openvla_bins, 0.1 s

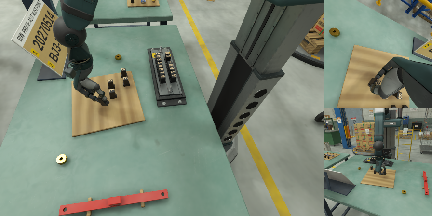R -214 -33 630, 54 63 56, -79 16 59, 7, tips 15 31 123, 16 62 124, 7 44 64. Base. Camera 555, 4 -60 -80

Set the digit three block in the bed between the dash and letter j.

133 116 119 129 138 138 0 128 128 128 128 128 128 128 128 128 128 128 128
